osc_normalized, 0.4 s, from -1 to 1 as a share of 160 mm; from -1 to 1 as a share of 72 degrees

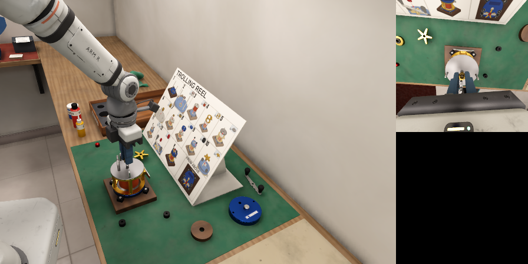R 348 273 938, 0 0 -100, 43 -90 0, 13. Base. Camera 365 -365 1450, 23 80 -55, 97 -23 7

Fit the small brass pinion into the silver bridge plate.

[-0.001, -0.001, -0.012, -0.002, -0.001, -0.003, 1.00, 0.000, 0.000, 0.000]
